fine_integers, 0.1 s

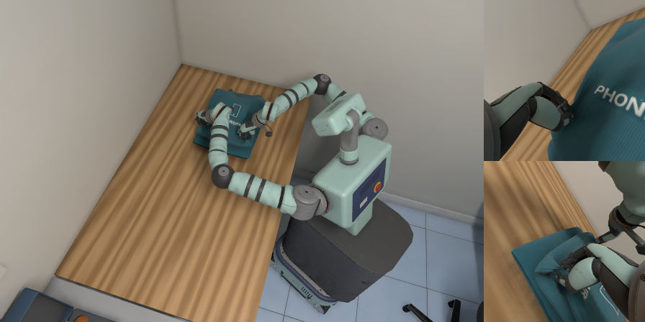R 549 96 864, -2 -9 -100, 74 66 -8, 2, tips 14 36 101, 17 50 104, 4 51 104. L 741 183 865, 9 -3 -100, -97 -21 -8, 1, tips 14 -35 101, 18 -48 103, 4 -50 103. Base. Camera -41 810 2061, 36 -42 -83, -71 -70 5
54948,9649,86428,12728,28458,-1450,178,1413,3595,10143,1739,4957,10421,396,5110,10355,74058,18258,86521,-24117,19570,-1445,122,1408,-3518,10136,1757,-4816,10347,369,-4984,10343,0,0,0

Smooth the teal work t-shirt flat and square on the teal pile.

54968,9625,86561,12730,28458,-1443,0,1512,4695,9643,1682,3966,10096,396,4885,10239,73997,18227,86626,-24122,19571,-1442,0,1514,-4526,9720,1657,-3916,10047,370,-4625,10229,-1,6,2
